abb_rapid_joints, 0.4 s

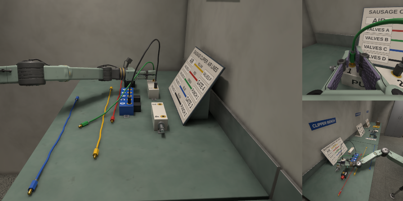R joints 28 101 -105 82 3 -37 -76, 1042 176 90, 97 25 -8, 25 -97 3, 14. Torso joints 568. Base. Camera 934 -1074 452, 8 92 -38, 100 -8 2
MoveAbsJ [28.0,100.6,-105.1,81.8,2.6,-36.9,-75.6], vmax, fine, tool0;
g_MoveTo 14.0;
Set_torso [567.5];
Set_base [0.0,0.0,0.0];

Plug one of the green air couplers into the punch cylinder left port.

MoveAbsJ [27.6,99.2,-105.7,81.0,2.4,-36.5,-75.6], vmax, fine, tool0;
g_MoveTo 0.4;
Set_base [0.1,0.0,0.0];
